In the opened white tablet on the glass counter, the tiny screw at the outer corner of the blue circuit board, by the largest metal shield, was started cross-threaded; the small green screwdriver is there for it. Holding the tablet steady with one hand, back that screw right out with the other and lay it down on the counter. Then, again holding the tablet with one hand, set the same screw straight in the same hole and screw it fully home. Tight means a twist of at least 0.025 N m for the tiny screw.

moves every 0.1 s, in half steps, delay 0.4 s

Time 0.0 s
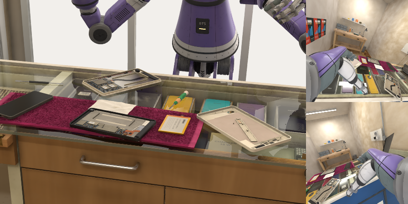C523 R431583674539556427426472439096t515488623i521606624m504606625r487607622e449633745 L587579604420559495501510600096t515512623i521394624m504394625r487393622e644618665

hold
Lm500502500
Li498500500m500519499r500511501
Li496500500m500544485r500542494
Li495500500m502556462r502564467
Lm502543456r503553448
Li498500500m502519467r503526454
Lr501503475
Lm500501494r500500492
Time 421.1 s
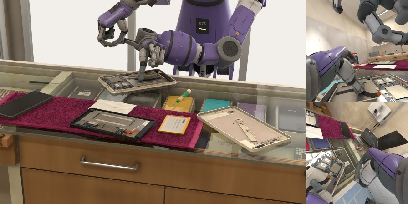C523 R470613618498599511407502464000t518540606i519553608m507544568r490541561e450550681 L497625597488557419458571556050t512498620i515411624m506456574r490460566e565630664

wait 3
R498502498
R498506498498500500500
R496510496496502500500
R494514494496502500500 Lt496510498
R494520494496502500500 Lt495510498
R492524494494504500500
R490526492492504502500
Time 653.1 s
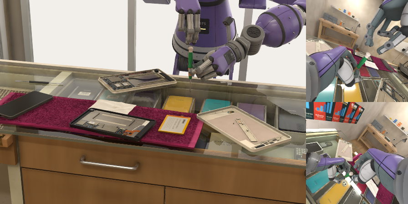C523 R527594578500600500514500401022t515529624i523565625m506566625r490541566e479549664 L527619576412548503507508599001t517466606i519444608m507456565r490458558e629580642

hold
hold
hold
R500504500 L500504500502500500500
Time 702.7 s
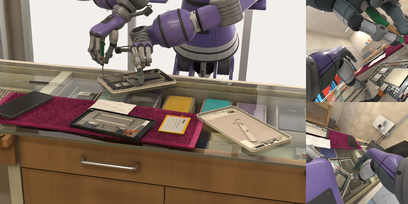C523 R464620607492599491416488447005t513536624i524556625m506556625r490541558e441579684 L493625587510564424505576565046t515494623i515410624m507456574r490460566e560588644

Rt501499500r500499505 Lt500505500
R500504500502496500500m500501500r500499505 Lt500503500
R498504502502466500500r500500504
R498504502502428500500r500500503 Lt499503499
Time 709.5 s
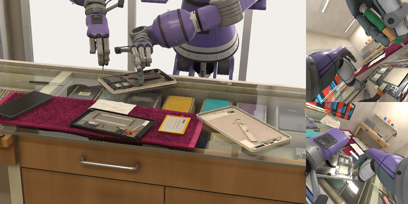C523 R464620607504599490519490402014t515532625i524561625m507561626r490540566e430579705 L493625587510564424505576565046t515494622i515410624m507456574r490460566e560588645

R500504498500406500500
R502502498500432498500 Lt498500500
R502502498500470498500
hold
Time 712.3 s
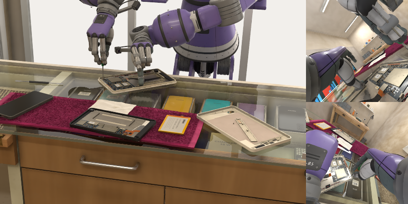C523 R464620607499599488458489410001t514539624i524554625m506555626r490541557e432579700 L493625587510564424505576565047t515495622i515410624m507456574r490460566e560588645

Rt500499500i500502500m500502500 Lt500502499
Rt500499500i500503500m500502500 Lt500501500
Rt500498500i500503500m500503500 Lt499501500
Rt500496500i500505500m500505500r500500501
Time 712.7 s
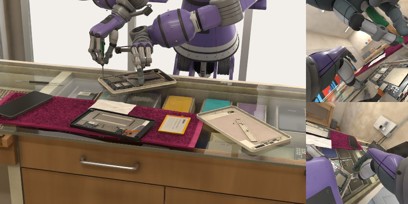C523 R464620607493599490416489446002t514537625i524554625m506555626r490542556e441579685 L493625587510564424505576565046t514495622i515410624m507456574r490460566e560588645

Rt501496500i500505500m500504500r500499504 Lt498501500
Rt501498500i499504500r500499506
Ri500501500r500499506
R500504500500496500500r500500505
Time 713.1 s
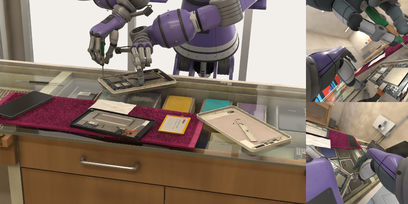C523 R464620607492599491416489447007t514536625i524557625m506558626r490541557e441578684 L493625587510564424505576565046t514494622i515410624m507456574r490460566e560588645

R498504500500464500500i500499500e476494532
R498504500502426500500
R496504502502402500500
R498504502500398498500
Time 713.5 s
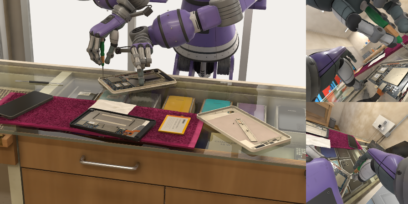C523 R464620607492599491416488447014t515533625i524561625m506561626r490540563e441578684 L493625587510564424505576565045t513494622i515410624m507456574r490460566e560588645

R496504502500398498500 Lt499501500
R496504500500404498500e479498550
R496504498500412498500
R496504498498416498500
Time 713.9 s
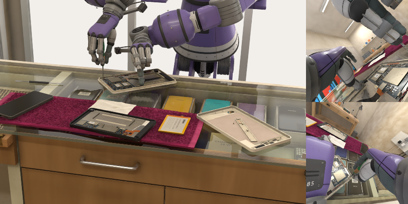C523 R464620607497599489454489412013t515533625i524561625m506561626r490540566e434578694 L493625587510564424505576565045t512494622i515410624m507456574r490460566e560588645

R496504498498416498500 Lt500500499
R496502496498414500500
R498504496500412500500 Lt501501501
R500504496500406498500 Lt503501502
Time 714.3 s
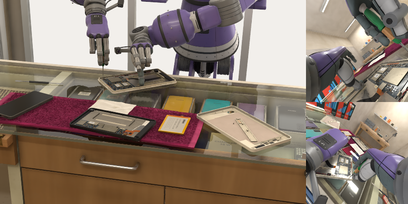C523 R464620607505599491519490402013t515533625i524561625m506561626r490540566e430578705 L492625587510564424505576565045t512494622i515410624m507456574r490460566e560588645

R502504496500404498500 Lt503501502
R502502498500434498500 Lt503502501
R502502500500470500500 Lt502504501
Lt501505501
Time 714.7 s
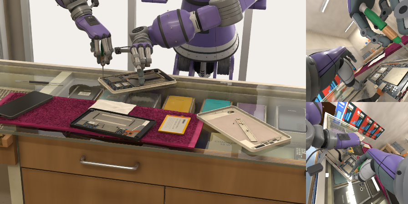C523 R464620607510599495572489431013t515533625i524561625m506561626r490540566e432581699 L492625587510564424505576565045t512494622i515410624m507456574r490460566e560588645

Rt500503500i500498500m500497499 Lt502505501
Rt500506500i500495500m500494500 Lt502506500
hold
Ri500495500m500495500 Lt501507499
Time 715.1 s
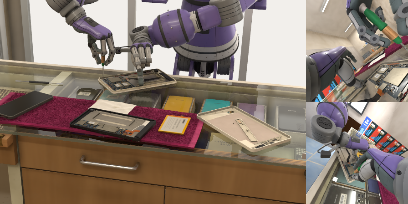C523 R464620607512599499592488463013t515533625i524561625m506561626r490540566e440583685 L493625587510564424505576565044t514493623i515410624m507456574r490460566e560588645

Rt500500499i500495500m500494499 Lt501508499
R500504498i500495500m500499499
Rt500506499i500499500m500498499 Lt501508499
Rt501511497i499499499m500497498r500500499 Lt500508499
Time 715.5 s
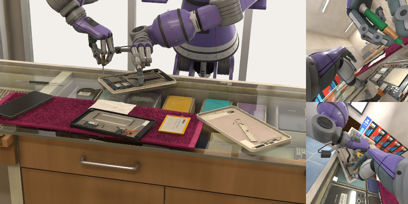C523 R464620607512599499592489463006t515536625i524556625m506556626r490540566e441583685 L493625587510564424505576565044t514493624i515410624m507456574r490460566e560588645

R498502500500504500500t501513497m500496498r500500497
R498504500500536500500i499498498e471496540 Lt501508499
R498504500500574500500m500495498r500500497 Lt502508499
R500504504500594500500t501510497i499497499r500500497 Lt502507499
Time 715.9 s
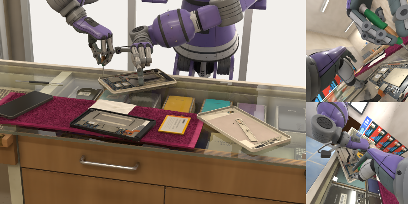C523 R464620607512599499592489463003t515536625i524553626m506555626r490540566e441583685 L493625587510564424505576565046t514494623i515410624m507456574r490460566e560588645

R500504502498592498500i499496499 Lt501506499
R502504500498586498500r500500497e475478556 Lt501504499
R502504502498584498500 Lt501503500
R502504502500582500500r500501497 Lt501502500
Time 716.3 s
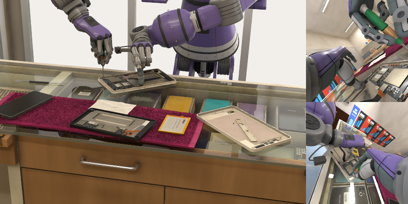C523 R464620607510599496574490434002t515538625i524555625m506555626r490540562e435582693 L493625587510564424505576565047t514495622i515410624m507456574r490460566e560588645

R502504502500586500500 Lt500501500
R502504500498590500500 Lt499500499
R502504500498596500500m499494497r500501499 Lt499500499
R502504498500600500500 Lt499499499
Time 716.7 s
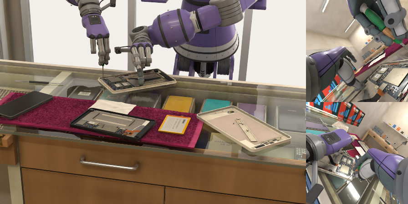C523 R464620607506599490522489403002t515538625i524554625m507555626r490540559e430578705 L493625587510564424505576565046t514495622i515410624m507456574r490460566e560588645

R502504498500602500500
R502504498500598502500r499501499 Lt499500500
R500502498502566502500 Lt501501502
R500502500502530502500 Lt502502502
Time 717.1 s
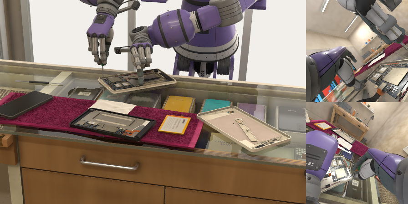C523 R464620607499599488458489410002t515539625i524555625m506555626r490542557e431577700 L492625587510564424505576565045t514494621i515410624m507456574r490460566e560588645

Re506494492
Lt501503501
Lt501504501
Rt500507498i499497499m500496499 Lt501505501
